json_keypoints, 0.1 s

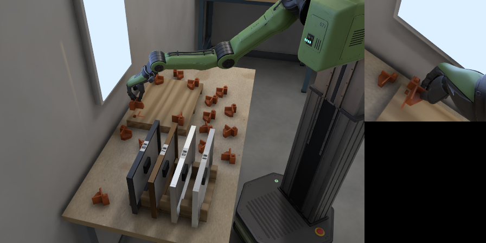R 645 -420 125, -2 -1 -100, 79 -61 -1, 2, tips 15 39 124, 24 56 125, 6 56 125, -10 44 55. Base. Camera 931 744 972, -31 -71 -64, -92 40 0
{"arm": {"points": [647.7, -418.5, 244.7, 636.5, -413.0, 124.8, 653.8, -426.5, 124.6], "thumb": [15.2, 39.1, 124.3], "index": [24.2, 56.1, 125.4], "middle": [5.7, 56.1, 125.0], "ring": [-10.2, 43.5, 55.2]}, "base": [0.0, 0.0, 0.000]}

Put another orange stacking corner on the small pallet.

{"arm": {"points": [646.4, -417.7, 243.7, 636.6, -413.3, 123.7, 652.4, -425.5, 123.7], "thumb": [17.2, 58.0, 117.1], "index": [22.1, 47.2, 122.1], "middle": [6.0, 46.7, 120.4], "ring": [-10.2, 43.6, 55.3]}}
